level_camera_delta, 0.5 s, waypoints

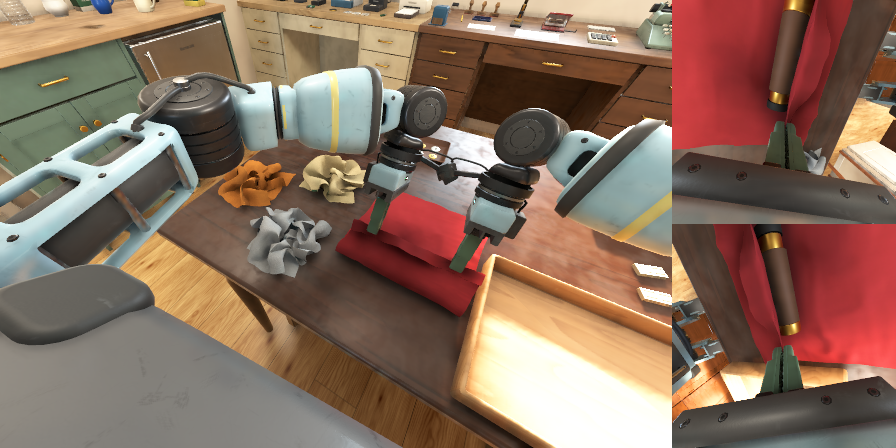R 210 371 225, -23 91 -35, 48 42 77, 2. L 75 373 307, -23 90 -36, -48 -43 -77, 2. Base. Head 25 50. Camera 426, 0 77 64, 100 0 0

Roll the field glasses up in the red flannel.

R503502505498500501499 L502503504499500501498
